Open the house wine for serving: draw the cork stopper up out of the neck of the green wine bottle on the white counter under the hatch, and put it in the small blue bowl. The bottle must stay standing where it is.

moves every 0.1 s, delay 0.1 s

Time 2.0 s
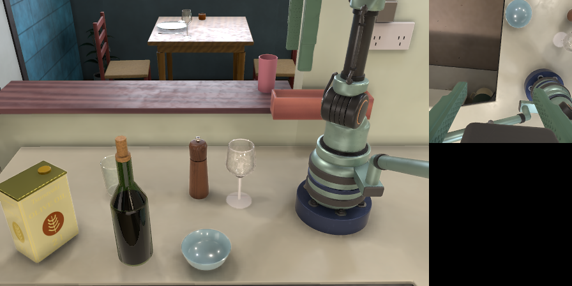C530 R530546387500600500499500600080

hold
R496501501
R489503503
R478507505
R467511508
R459515510
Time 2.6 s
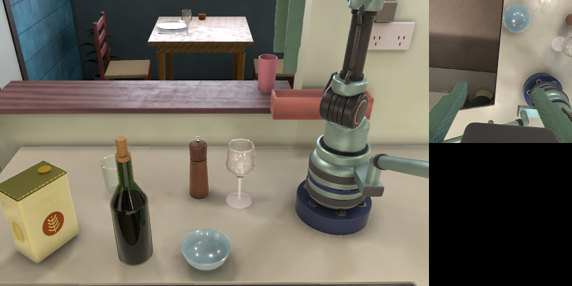C530 R522548390500600500499500600080

R454517511
R453518511500500500500
R452520512
R452521512
R453522511
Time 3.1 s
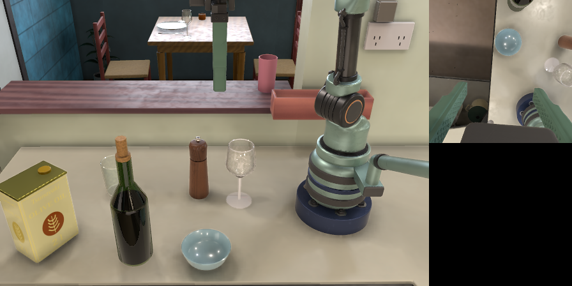C530 R498558396500600500499500600080

R453522511
R453523511
R454524511
R454526511
R456525510
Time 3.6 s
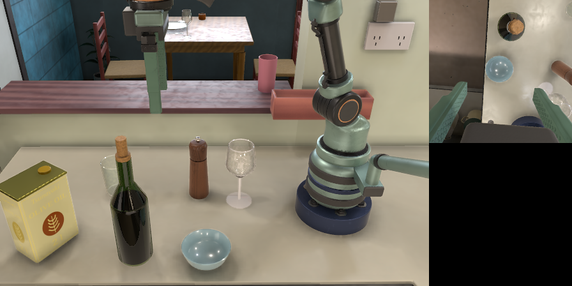C530 R474571403501600500499500600080

R459524509
R467520507
R477514505
R487507503
R495503501
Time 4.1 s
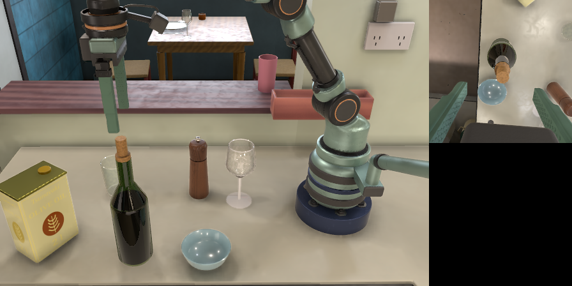C530 R459580406500600500499500600080

hold
hold
hold
R501505500
R501512501500500500489
R501521501
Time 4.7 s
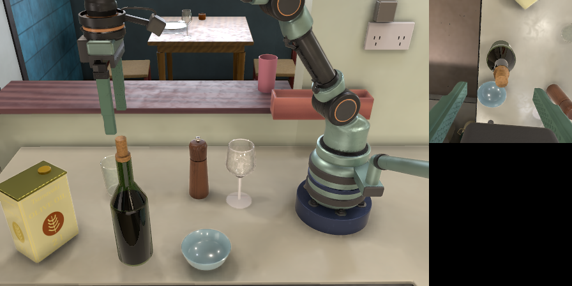C530 R459581406500600500499500600080

R501527501500500500478
R501527501
R500521501500500500495
R500514500
R500509500
